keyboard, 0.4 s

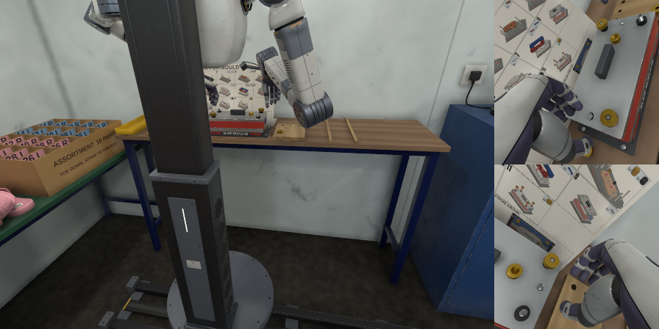R 83 275 1146, 0 100 1, 22 -1 98, 38, tips 15 20 125, 21 73 125, 4 73 126, -13 74 122, -28 76 110. L -189 275 1179, 0 100 0, -82 0 -57, 38, tips 15 -20 124, 21 -73 125, 4 -73 125, -12 -74 122, -28 -76 109. Base. Camera 1234, -2 45 89, 100 5 0

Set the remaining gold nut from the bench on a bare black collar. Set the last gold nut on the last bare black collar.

R> d33 f13 s48 q2 L> a27 f18 w39 q16
